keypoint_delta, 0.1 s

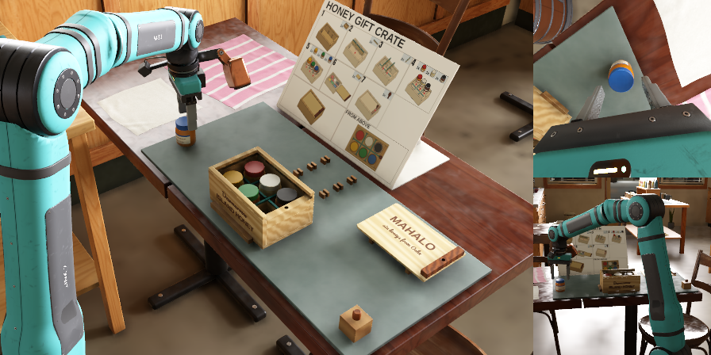R -178 853 1277, 0 100 0, -37 0 93, 66. Camera 934, 0 63 78, 100 -1 0

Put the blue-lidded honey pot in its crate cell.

R500509500
